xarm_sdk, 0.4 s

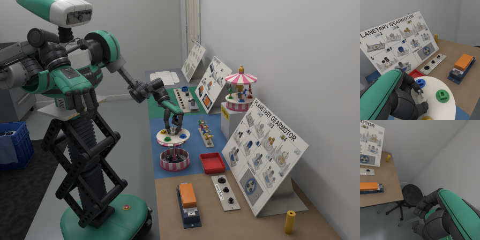R 502 -400 1211, -1 -1 -100, 99 -17 -1, 13, tips 15 33 124, 24 61 126, 6 61 125, -10 40 66, -21 39 60. L 528 18 961, 9 -41 -91, -99 -15 -3, 7, tips 16 -33 124, 16 -64 125, 7 -45 63, -10 -42 56, -22 -42 51. Base. Camera 1063 -892 1512, -43 79 -43, 89 46 -4
right.set_servo_cartesian([502.0, -400.1, 1210.7, -179.6, 0.5, 80.1])
right.set_gripper_position(113)
right.move_thumb(14.8, 33.2, 124.2)
right.move_index(24.1, 61.1, 125.5)
right.move_middle(6.2, 60.8, 125.1)
right.move_ring(-10.0, 40.4, 65.7)
right.move_little(-21.3, 38.8, 59.5)
left.set_servo_cartesian([527.9, 18.4, 961.4, -178.2, -24.7, -82.0])
left.set_gripper_position(59)
left.move_thumb(15.8, -32.8, 124.1)
left.move_index(15.6, -63.9, 125.1)
left.move_middle(6.7, -45.0, 63.1)
left.move_ring(-10.0, -41.9, 56.1)
left.move_little(-21.8, -41.5, 51.0)
base.move(0.0, 0.0, 0.0)

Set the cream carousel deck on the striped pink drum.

right.set_servo_cartesian([501.8, -400.1, 1210.8, -179.6, 0.5, 80.1])
right.set_gripper_position(111)
right.move_thumb(14.8, 33.4, 124.5)
right.move_middle(6.2, 61.0, 125.1)
right.move_ring(-10.0, 40.6, 65.8)
right.move_little(-21.0, 38.9, 59.1)
left.set_servo_cartesian([527.2, 18.1, 898.0, -177.7, -24.4, -82.2])
left.set_gripper_position(0)
left.move_thumb(17.3, -48.8, 119.0)
left.move_index(18.0, -48.3, 120.3)
left.move_middle(6.6, -44.8, 63.3)
left.move_ring(-10.3, -41.7, 56.4)
left.move_little(-21.3, -41.1, 51.3)
